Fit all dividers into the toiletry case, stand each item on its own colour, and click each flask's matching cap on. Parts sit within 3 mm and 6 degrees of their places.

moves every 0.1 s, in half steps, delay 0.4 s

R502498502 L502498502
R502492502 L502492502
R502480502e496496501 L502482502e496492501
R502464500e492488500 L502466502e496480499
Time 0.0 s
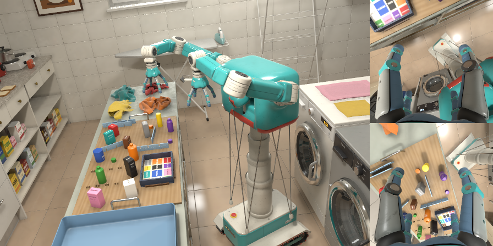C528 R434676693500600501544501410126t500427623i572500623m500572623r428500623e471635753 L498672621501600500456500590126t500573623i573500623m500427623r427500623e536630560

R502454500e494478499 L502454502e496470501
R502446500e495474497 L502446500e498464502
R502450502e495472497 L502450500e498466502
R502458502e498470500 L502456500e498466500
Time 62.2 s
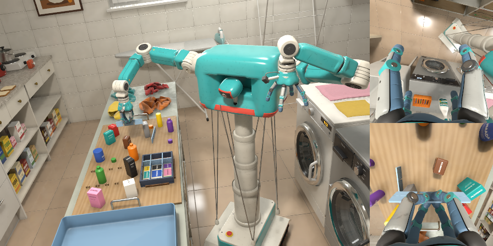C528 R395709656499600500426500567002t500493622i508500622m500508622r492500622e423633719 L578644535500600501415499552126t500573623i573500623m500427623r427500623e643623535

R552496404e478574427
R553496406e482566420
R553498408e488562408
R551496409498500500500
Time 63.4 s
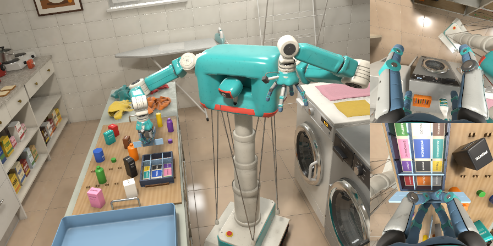C528 R427712597499600499426500567002t500493622i508500622m500508622r492500622e416669668 L578644535500600501415500552126t500573623i573500623m500427623r427500623e643622535

R514544480m499464465
R508544490
R502534498
R500516502
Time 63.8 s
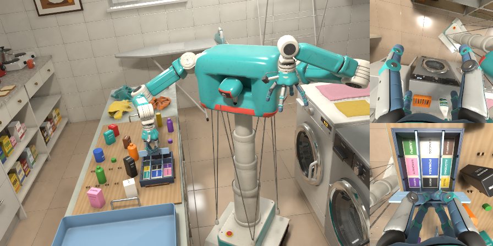C528 R433719587498600499426499567002t500493622i508500622m500508622r492500622e420674659 L578644536500600501415499552126t500573623i573500623m500427623r427500623e643622535

Rt499525480m499464465
Rm499464465
Rm499464465
Rm499464465r537499465
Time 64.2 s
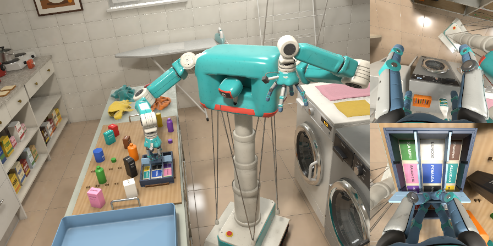C528 R433727586498600499426500567002t500493622i508500622m500508622r492500622e422677658 L578644536500600501415499552126t500573623i573500623m500427623r427500623e643622535

Rm499464465
R500498500502500502500m499464465
R498500498503498503500m499464465
R498500498503498505500m499464464
R500500498505500505500m499464465
R500502500505500503500t499525480i465499465m499464464
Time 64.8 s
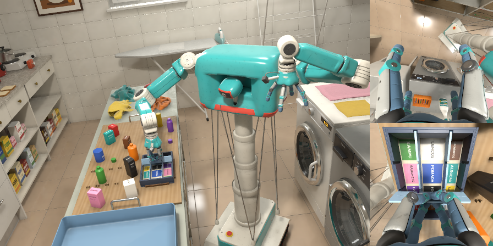C528 R433727586498600499426499567002t500493622i508500622m500508622r492500623e422677657 L578644536500600501415499552126t500573623i573500623m500427623r427500623e643622535

R500504500t499525480m499464464
R500504500500500502500t499525480m499464464
R502504502t499525480m499464464
R504504501t499525480m499464464r537499465
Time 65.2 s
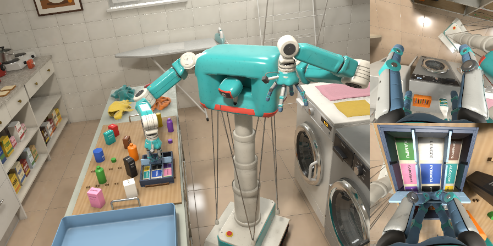C528 R433728585495600502426495567002t500493622i508500622m500508622r492500623e422676655 L578644535500600501415499552126t500573623i573500623m500427623r427500623e643622535

R504504501t499525480i465499465m499464464r537499465
R502504502499500496500t499525480i465499465m499464464
R500504502501500494500t499525480i465499465m499464464
R498506502501500494500t499525480i465499465m499464464
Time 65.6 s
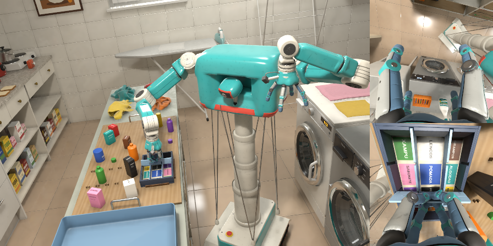C528 R433729585494600503426494567002t500493622i508500622m500508622r492500623e423677655 L578644536500600501415499552126t500573623i573500623m500427623r427500623e643622535

R500506502499500494500t499525480i465499465m498464464
R500506502499500496500t499525480i465499465m498464464e505512503
R500508500t499525480i465499465m498464464
R500508500t499525480i465499465m498464464
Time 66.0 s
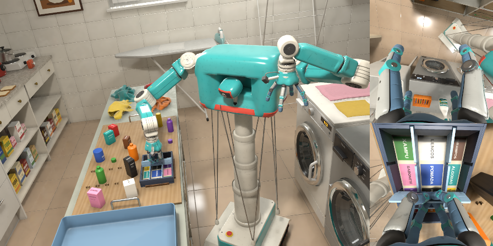C528 R433731585497600503425496566002t500493622i508500622m500508622r492500623e423678655 L578644536500600501415499552126t500573623i573500623m500427623r427500623e643622535

R500508502t499525480i465499465m498464464r536499465
R498508502t499525480i465499465m498464464r537499465
R500508502t499525480i465499465m498464464r536499465
R500508502t499525480i465499465m498464464r536499465
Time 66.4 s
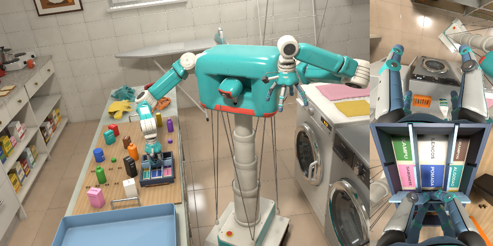C528 R433733585499600503425498566002t500493622i508500622m500508622r492500623e424679655 L578644536500600501415499552126t500573623i573500623m500427623r427500623e643623535

R500510502t499525480i465499465m498464464r536499465
R500510502t499525480i465499465m498464464r536499465
R500506500t499525480i465499465m498464464r537499465
Rt499525480i465499465m498464464r537499465
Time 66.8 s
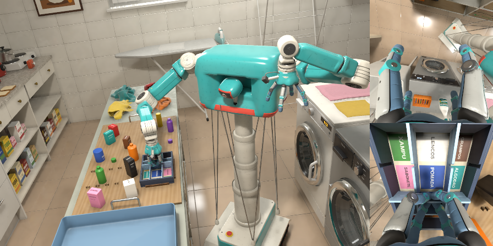C528 R433735585499600503425498566002t500493622i508500622m500508622r492500623e424680656 L578644536500600501415499552126t500573623i573500623m500427623r427500623e643623535

Rt499525480i465499465m498464464r536499465
Rt499525480i465499465m498464464r536499465
Rt499525480i465499465m498464464r536499465
R500498500t499525480i465499465m498464464r536499465
Rt499525480i465499465m498464464r536499465
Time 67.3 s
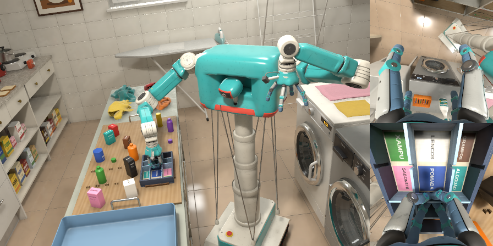C528 R433737585499600503425498566002t500493622i508500622m500508622r492500623e425681656 L578644536500600501415499552126t500573623i573500623m500427623r427500623e643623535

Rt499525480i465499465m498464464r536499465
Rt499525480i465499465m498464464r537499465
Rt499525480i465499465m498464464r536499465
Rt499525480i465499465m498464464r536499465
Rt499525480i465499465m498464464r536499465
Rt499525480i465499465m498464464r536499465
Rt499519488i472499478m498472477r528499478
Rt500506497i491500495m499490495r509500495
Rt500499500i501500500m500501500r499500500
R500498502t500498500i502500500m500502500r498500500
Rt500497499i503500499m500503499r497500499
Rt500496500i504500500m500504500r496500500
Rt500494500i506500500m500506500r493500500
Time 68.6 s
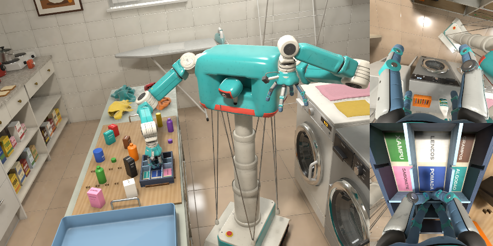C528 R433737585499600502425498566006t500490623i510500623m500510623r490500623e425681655 L578644536500600501415499552126t500573623i573500623m500427623r427500623e643623535

Ri506500501
Ri503500501m500503501r497500501
hold
hold
Rr499500500
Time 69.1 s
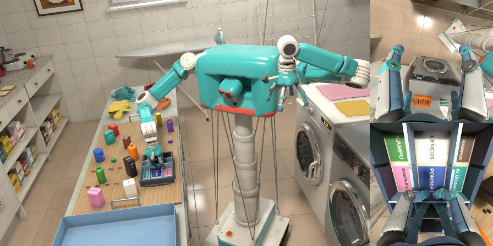C528 R433737585499600502425498566016t500485623i515500622m500514622r485500623e425681656 L578644536500600501415499552126t500573623i573500623m500427623r427500623e643623535

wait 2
R502494502
R502476502
R502454502
R500432500
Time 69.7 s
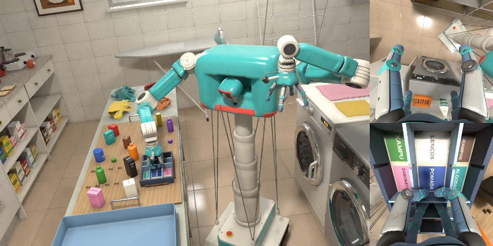C528 R433737585499600502425498566020t500483623i517500623m500516623r484500623e425681656 L578644536500600501415499552126t500573623i573500623m500427623r427500623e643623535

R498418500
R500418502
R500426502
R500444502e484460493
